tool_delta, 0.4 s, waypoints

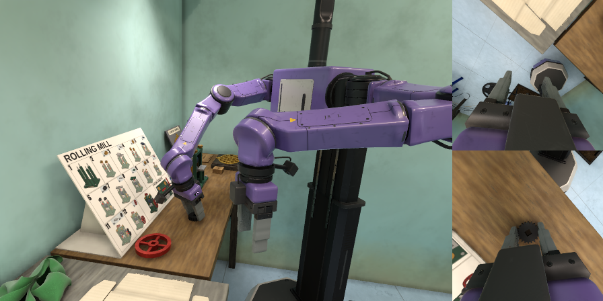R -85 432 797, 25 93 28, 75 0 -67, 42. L 64 297 466, 1 100 0, -32 1 95, 65. Base. Camera 452, 1 25 97, 100 -4 0

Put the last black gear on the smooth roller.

R526491456498494499488 L500500500 B500500500
